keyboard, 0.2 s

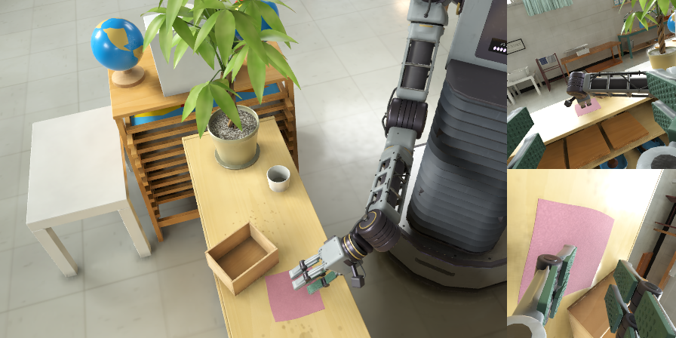R 49 1078 572, -72 67 -15, -66 -74 -15, 44. L 538 828 679, -99 12 -2, -2 0 100, 112. Camera 1136, -5 75 66, 100 7 0

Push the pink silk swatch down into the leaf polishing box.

R> a4 f12
